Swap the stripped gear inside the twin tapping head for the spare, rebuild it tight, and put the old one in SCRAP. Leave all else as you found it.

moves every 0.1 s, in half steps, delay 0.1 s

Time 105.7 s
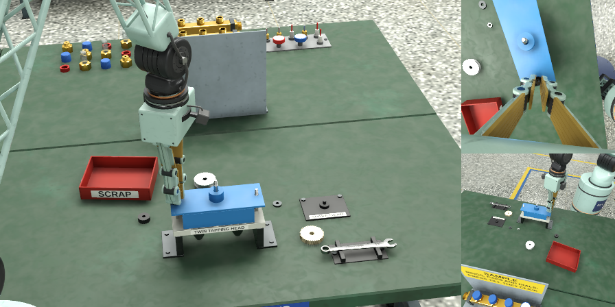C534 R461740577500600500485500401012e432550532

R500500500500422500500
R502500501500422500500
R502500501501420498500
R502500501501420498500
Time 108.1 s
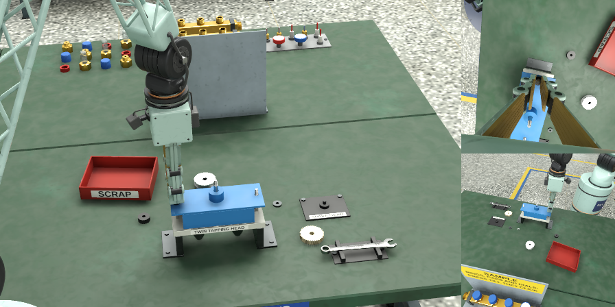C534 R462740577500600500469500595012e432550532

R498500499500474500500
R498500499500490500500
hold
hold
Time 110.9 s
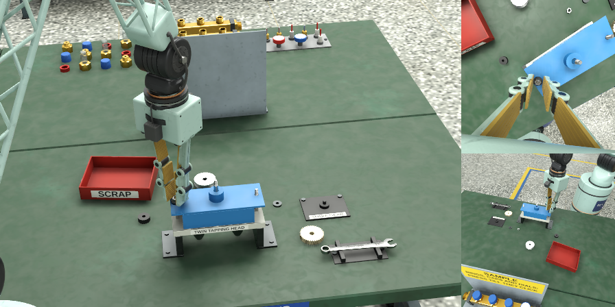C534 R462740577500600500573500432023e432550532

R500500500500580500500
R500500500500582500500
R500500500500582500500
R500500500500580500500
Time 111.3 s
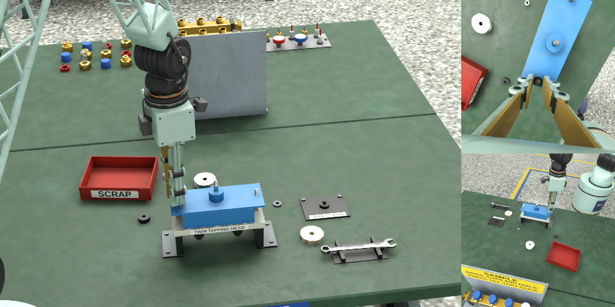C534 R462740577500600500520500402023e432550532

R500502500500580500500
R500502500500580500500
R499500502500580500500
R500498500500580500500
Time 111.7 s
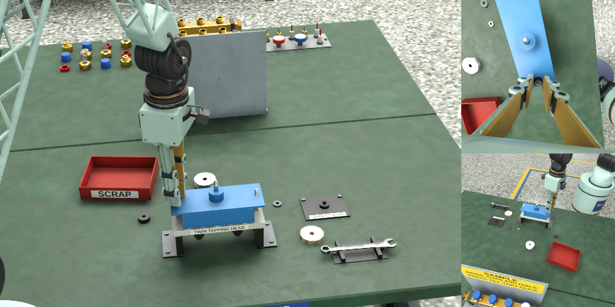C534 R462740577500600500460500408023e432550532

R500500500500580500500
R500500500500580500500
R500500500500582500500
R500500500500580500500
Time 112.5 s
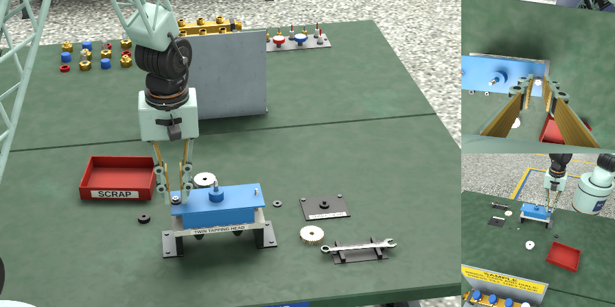C534 R462740577500600500400500500023e432550532

R500500500500518500500
hold
R500500500500500500500
R500500500500500500477
hold
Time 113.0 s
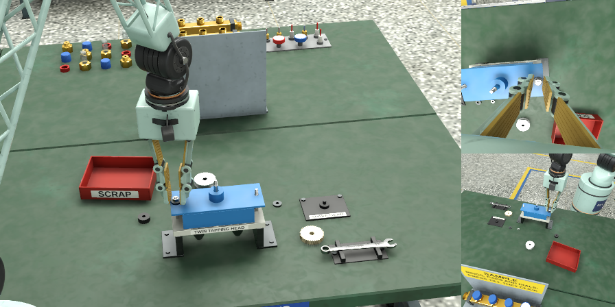C534 R462740577499600500400499509023e432550532

hold
hold
hold
hold
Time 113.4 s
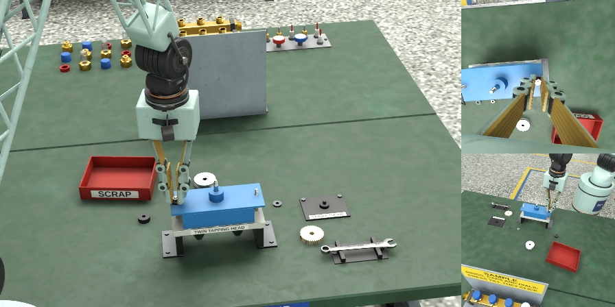C534 R462740577499600500400499509012e432550532

R500500500500490500500
R500500500500458500500
R500500500500430500500
R500500500500420500500
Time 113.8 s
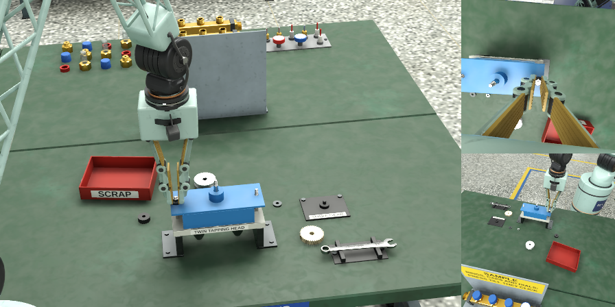C534 R462740577500600500402499480012e432550532

R500500500500420500500
R500500500500420500500
R500500500500420500500
R500500500500420500500
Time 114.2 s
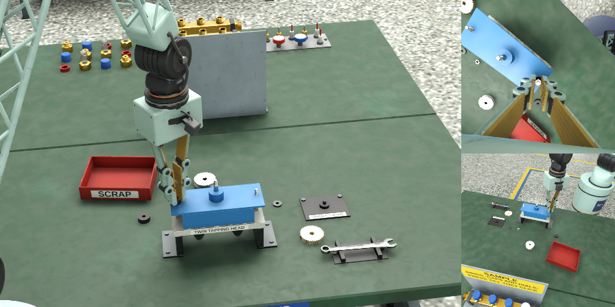C534 R462740577500600499432499427012e432550532

R500500500500420500500
R500500500500420500500
R500500500500420500500
R500500500500418500500
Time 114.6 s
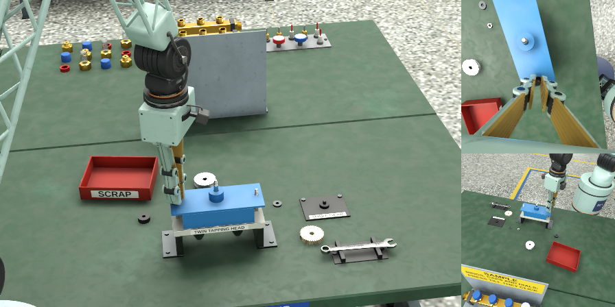C534 R462740577500600499486499401012e432550532

R500500500500418500500
R500500500500420500500
R500500500500420500500
R500500500500420500500
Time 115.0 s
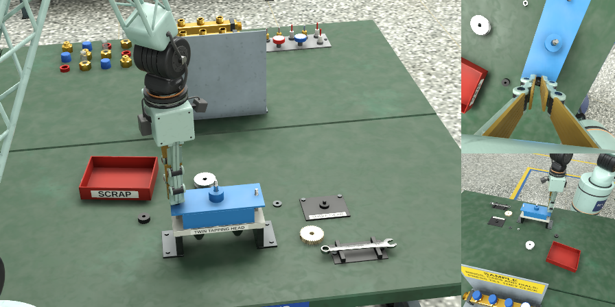C534 R462740577500600500546499411012e432550532

R500500500500420500500
R500500500500420500500
R500500500500418500500
R500500500500418500500
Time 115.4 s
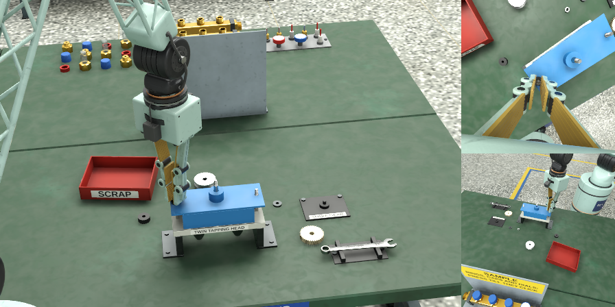C534 R461740577501600500589500455012e432550532

R500500500500420500500
R500500500500420500500
R500500500500420500500
R500500500500420500500
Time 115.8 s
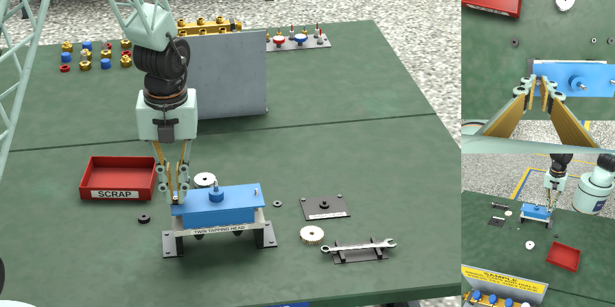C534 R461740577500600500599500515012e432550531

R500500500500420500500
R500500500500418500500
R500500500500418500500
R500500500500420500500
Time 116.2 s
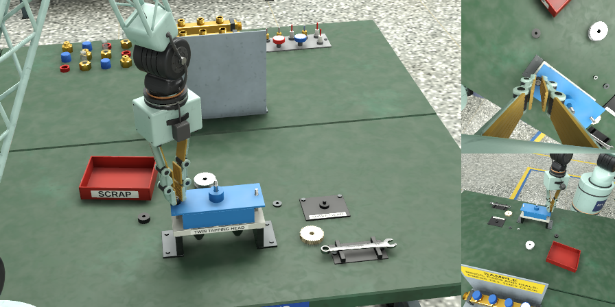C534 R461740577500600501572499570012e432550531

R500500500500420500500
R500500500500420500500
R500500500500420500500
R500500500500420500500
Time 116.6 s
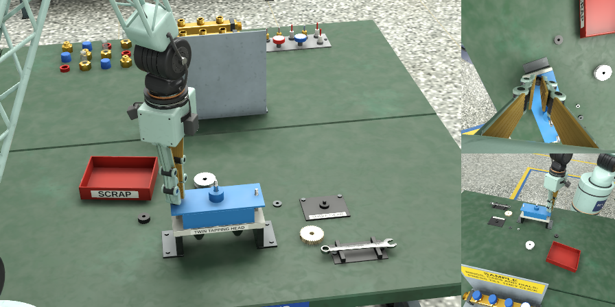C534 R462740577500600501518499598012e432550531

R500500500500420500500
R500500500500418500500
R500500500500420500500
R500500500500422500500
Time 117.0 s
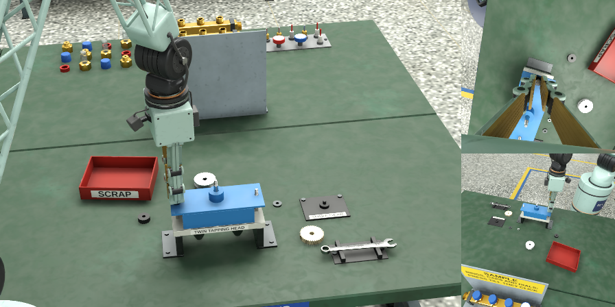C534 R462740577499600500458499591012e432550531

R500500500500438500500
R500500500500458500500
R500500500500478500500
hold
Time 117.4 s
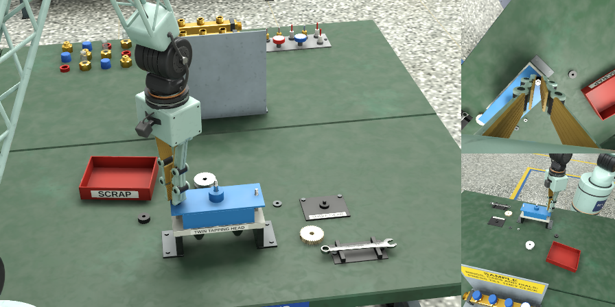C534 R462740577499600500430499571012e432550531

hold
R500500500500500500511
hold
hold
hold
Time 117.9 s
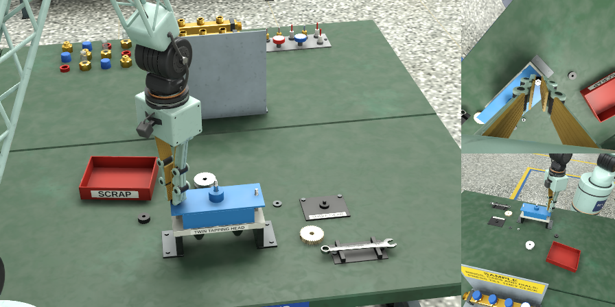C534 R462740577499600500429499571023e432550531

R500500500500506500500
R500500500500536500500
R500500500500566500500
R500500500500578500500
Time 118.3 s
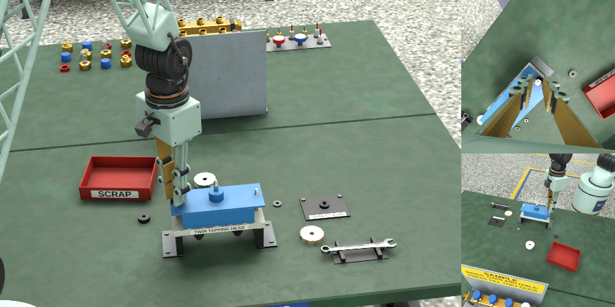C534 R462740577499600500443499582023e432550531

R500500500500580500500
R500500500500582500500
R500500500500582500500
R500500500500580500500
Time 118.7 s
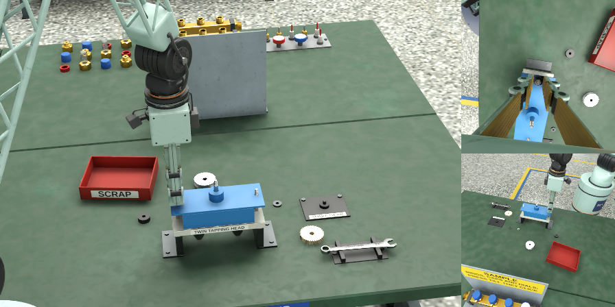C534 R462740577500600501502499600023e432550531

R500500500500580500500
R500500500500580500500
R500500500500580500500
R500500500500580500500
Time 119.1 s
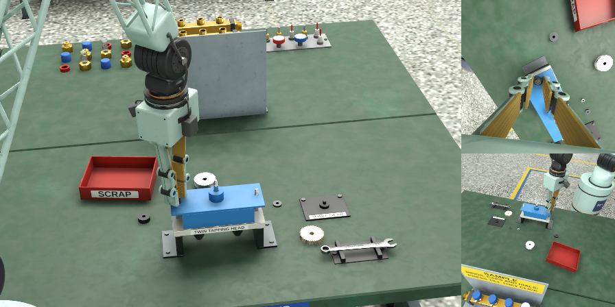C534 R462740577500600501559499581023e432550531

R500500500500580500500
R498500499500580500500
R498500499500580500500
R500500500499580502500
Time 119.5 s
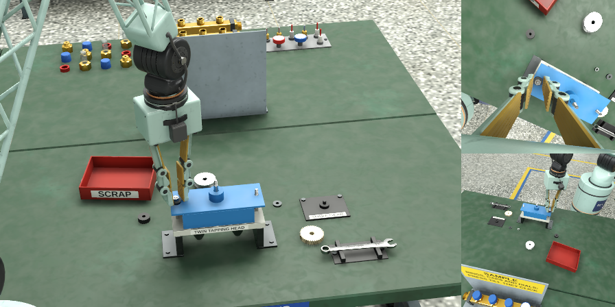C534 R461740577501600501595499532023e432550531

R502500501499580502500
R500500500500582500500
R498500499500582500500
R500500500500580500500
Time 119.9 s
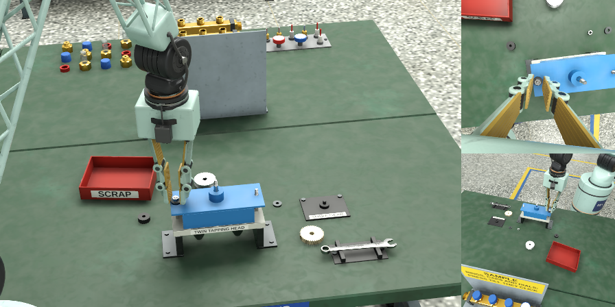C534 R461740577500600500595500470023e432550531

R502500501500580500500
R499500502500580500500
R500500500500580500500
R500500500500580500500
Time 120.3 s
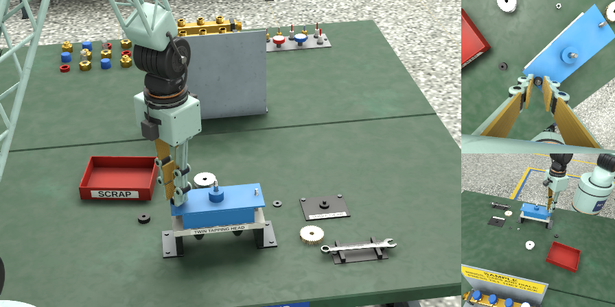C534 R461740577500600500561500421023e432550532

R500500500500580500500
R500500500500580500500
R500500500500580500500
R500500500500582500500
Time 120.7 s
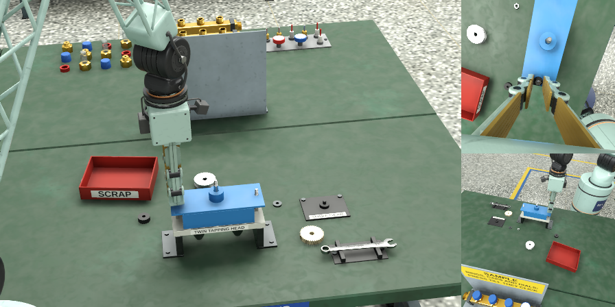C534 R462740577500600500504500400023e432550532

R500500500500582500500
R500500500500580500500
R500500500500580500500
R500500500500580500500
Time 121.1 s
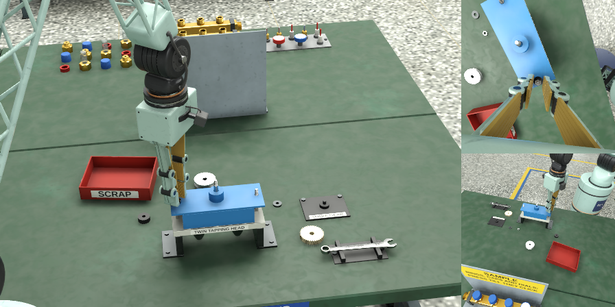C534 R461740577500600499445500417023e432550532

R500500500500580500500
R500500500500578500500
R500500500500562500500
R500500500500542500500
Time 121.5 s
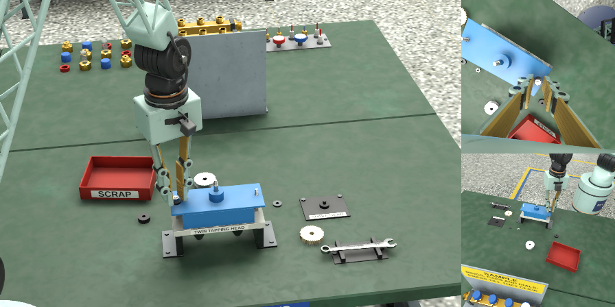C534 R461740577500600499408500461023e432550532

R500500500500520500500
R500500500500506500500
hold
R499500502500500500477
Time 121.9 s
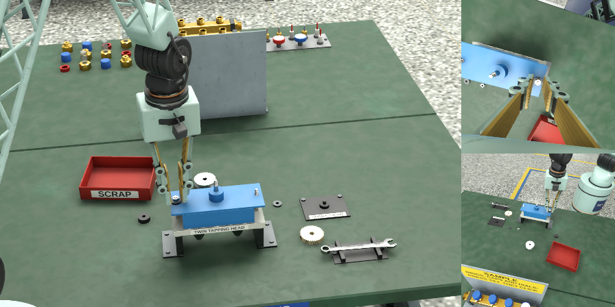C534 R461740577500600499403500475023e432550532

hold
R500500500
hold
hold
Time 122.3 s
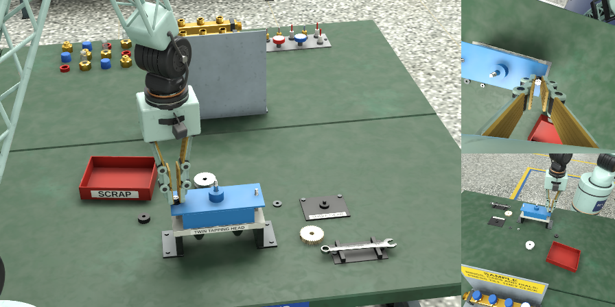C534 R461740577500600499403500475012e432550532

hold
R500500500500494500500
R500500500500466500500
R500500500500434500500
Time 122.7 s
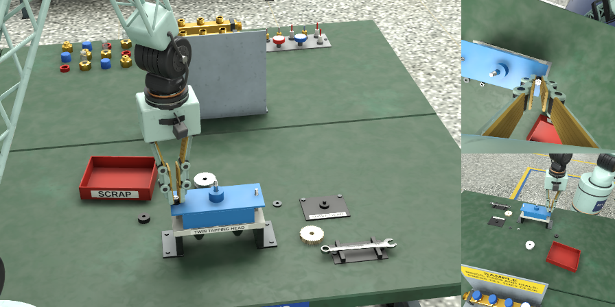C534 R461740577500600499407500465012e432550532

R500500500500420500500
R501500498500420500500
R500500500500420500500
R500500500500420500500
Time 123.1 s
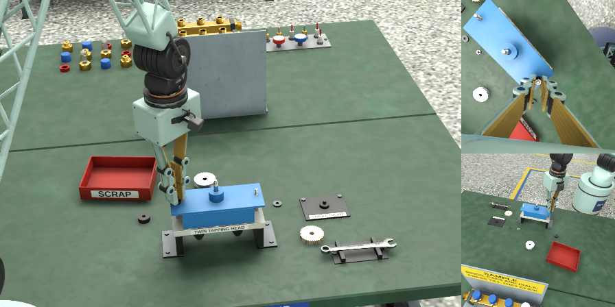C534 R461740577500600500444500417012e432550532

R500500500500420500500
R502500501500420500500
R502500501500418500500
R502500501500420500500
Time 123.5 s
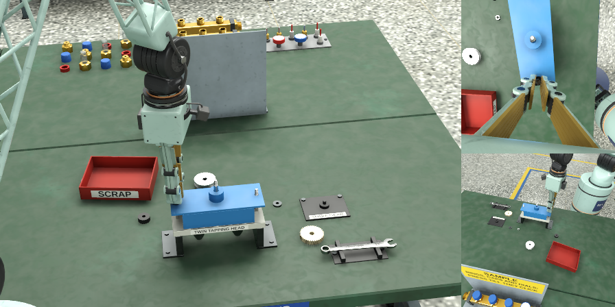C534 R461740577500600500502500400012e432550532

R502500501500420500500
R502500501500420500500
R502500501500420500500
R502500501500420500500
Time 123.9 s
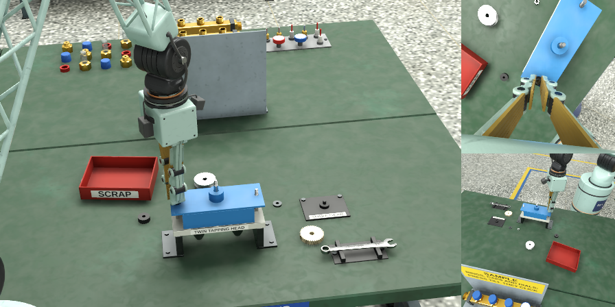C534 R461740577500600500560500420012e432550531

R502500501500418500500
R501500503501420498500
R499500502501420498500
R499500502501420498500
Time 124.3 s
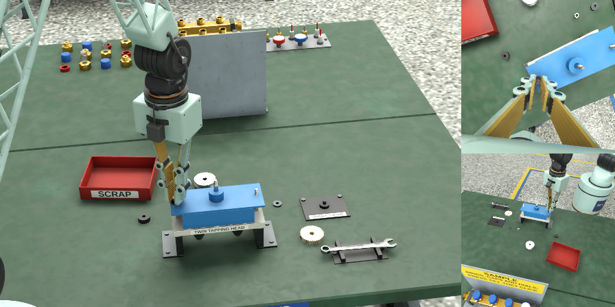C534 R461740577500600500595500469012e432550531

R501500503500420500500
R501500503500418500500
R499500502500420500500
R499500502501420498500
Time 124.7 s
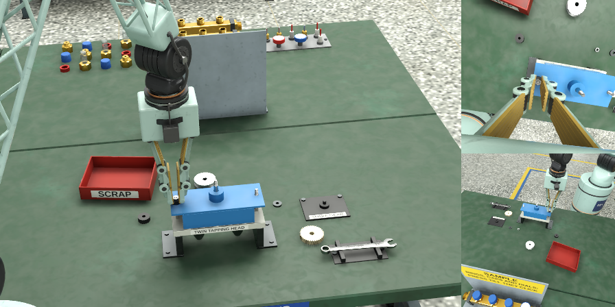C534 R462740577500600500595500530012e432550532

R499500502500420500500
R499500502502420501500
R499500502502420501500
R499500502500418500500
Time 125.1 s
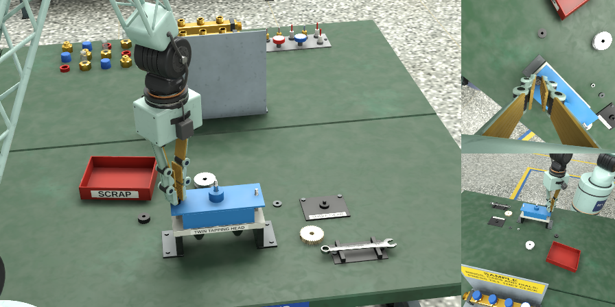C534 R462740577500600501561500580012e432550531

R499500502500418500500
R499500502500420500500
R499500502502420501500
R497500501500418500500
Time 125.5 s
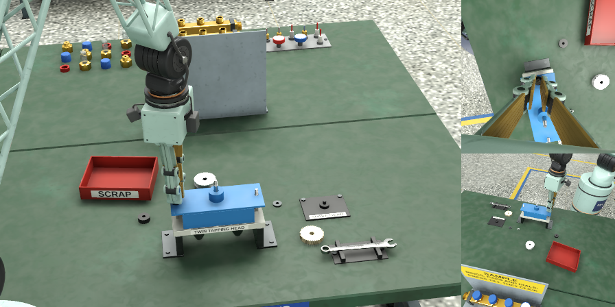C534 R462739577500600500503500600012e432550531

R500500500500420500500
R498500499500420500500
R498500499502422501500
R498500499500438500500
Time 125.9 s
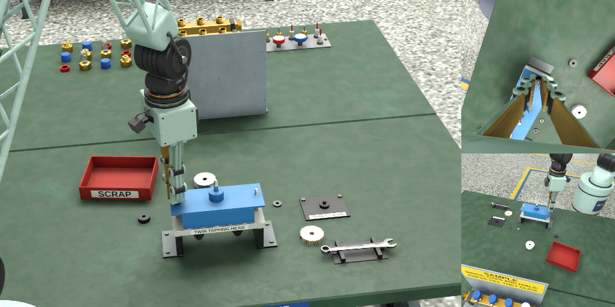C534 R462739577500600500445500584012e432550531

R500500500500458500500
R500500500500478500500
hold
hold
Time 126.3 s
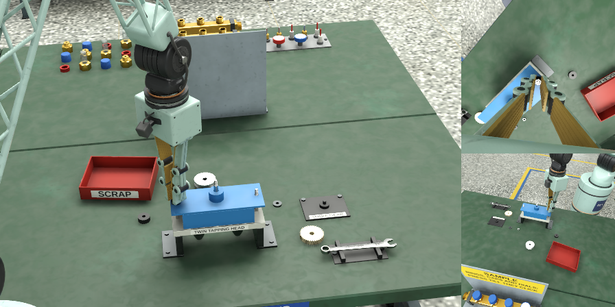C534 R462739577500600500429500571012e432550531

R500500500499500502511
hold
hold
hold
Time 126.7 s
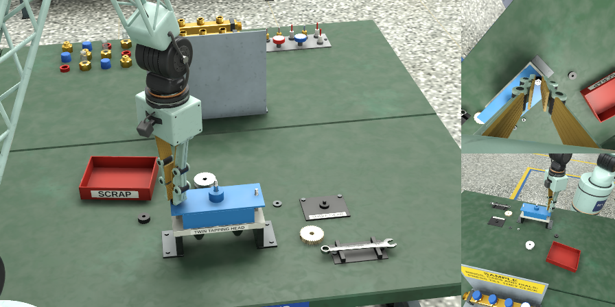C534 R462739577499600500429500571023e432550531

R500500500501506498500
R500500500501536498500
R500498500500566500500
R500500500500578500500
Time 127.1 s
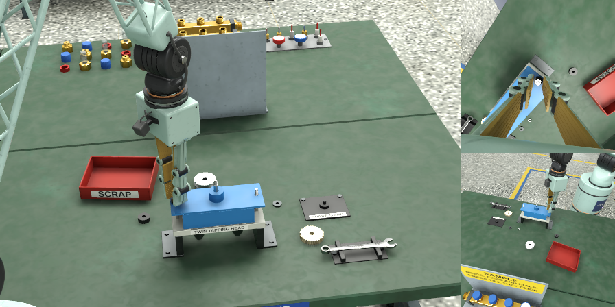C534 R462739577500600500450500587023e432550531

R500500500500580500500
R498500499500582500500
R500500500500582500500
R500500500500580500500
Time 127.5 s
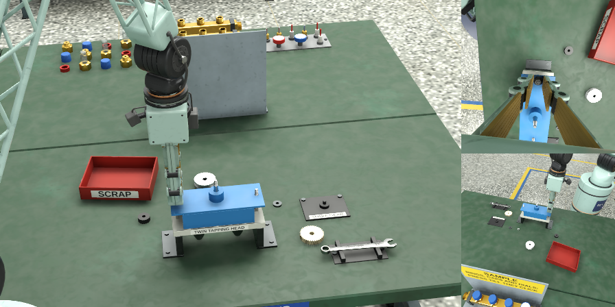C534 R462739577500600500509500600023e432550531

R500500500500580500500
R500500500500580500500
R500500500500580500500
R500500500500580500500
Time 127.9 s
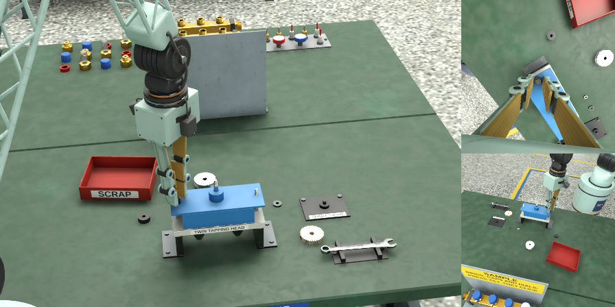C534 R462739577500600500565500576023e432550531

R500500500500580500500
R500500500500580500500
R500500500500582500500
R500500500500580500500
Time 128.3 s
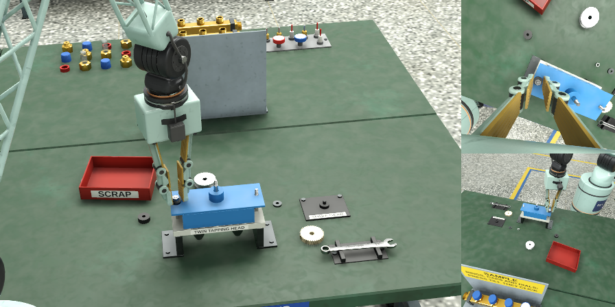C534 R462739577500600500597500524023e432550531

R500500500500580500500
R500500500500580500500
R500500500500580500500
R500500500500580500500
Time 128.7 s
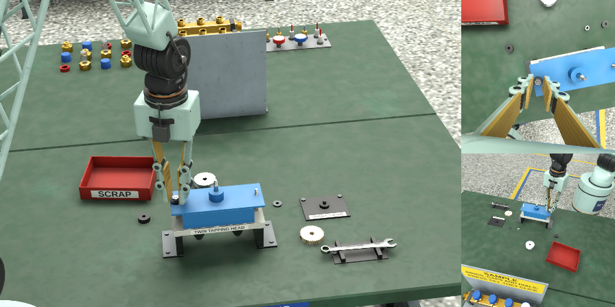C534 R462739577500600500593500464023e432550531

R500500500500582500500
R500500500500580500500
R500500500500580500500
R500500500500580500500
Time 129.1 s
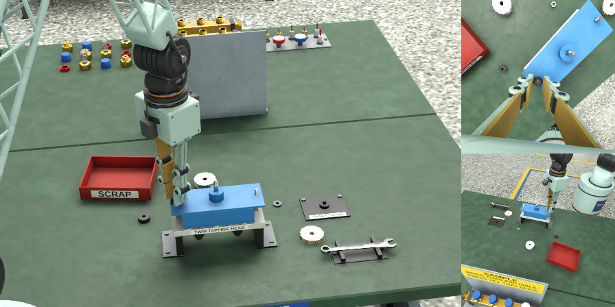C534 R462739577500600500554500416023e432550531

R500500500500580500500
R500500500500580500500
R500500500500582500500
R500500500500580500500
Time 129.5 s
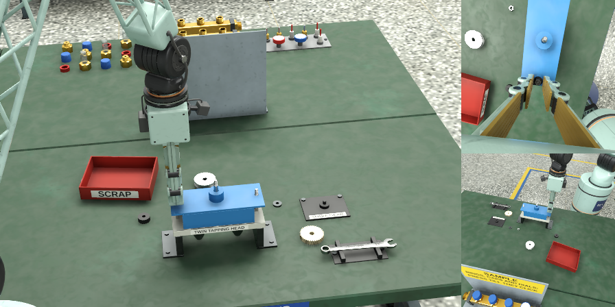C534 R462739577500600500496500400023e432550531

R500500500500580500500
R500500500500580500500
R500500500500580500500
R499500502500582500500
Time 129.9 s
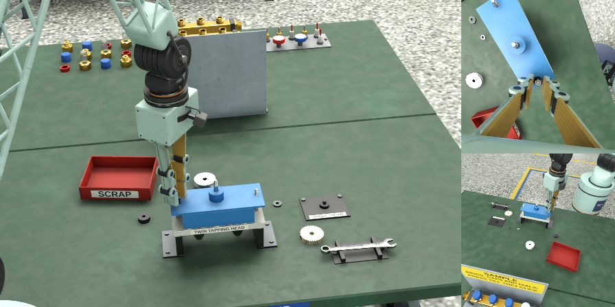C534 R462739577500600499439499421023e432550531

R499500502500582500500
R500500500500578500500
R500500500500560500500
R500500500500542500500
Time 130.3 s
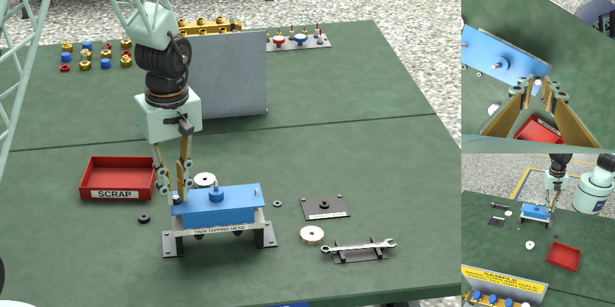C534 R461739577500600500406499465023e432550532

R500500500500522500500
hold
hold
R500500500500500500477
hold
